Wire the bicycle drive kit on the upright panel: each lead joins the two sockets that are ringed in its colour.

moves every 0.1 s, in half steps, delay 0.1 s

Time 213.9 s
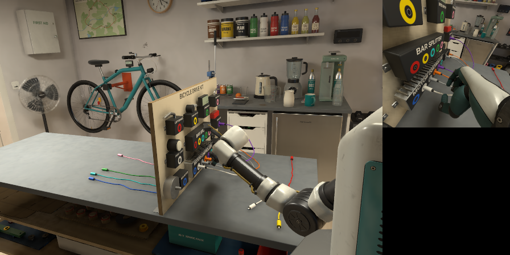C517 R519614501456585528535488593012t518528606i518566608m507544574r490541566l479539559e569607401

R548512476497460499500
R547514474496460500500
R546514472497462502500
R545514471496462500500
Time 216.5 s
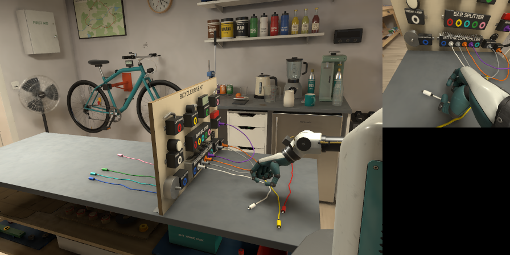C517 R557626470463587467433500574012t518528606i518566608m507544574r490541566l479539559e650571414

hold
R484510484
R469526467500502500500
R454542455500504500500
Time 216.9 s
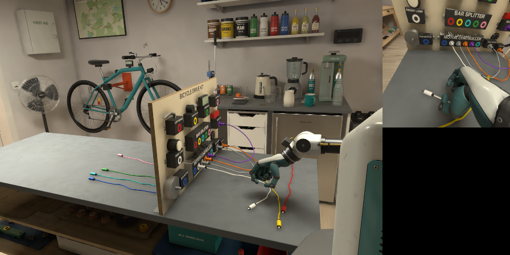C517 R555627468464587467433500574012t518528606i518566608m507544574r490541566l479539559e649573413

R453548453502506499500
R465550465
R480546479
R493536492500502500500
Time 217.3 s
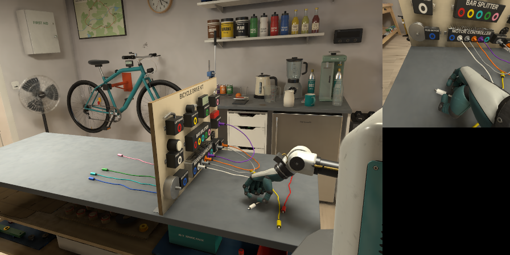C517 R548637461463587469435500576012t518528606i518566608m507544574r490541566l479539559e642594403

R499528498
R500516500
R499510498
R499504498
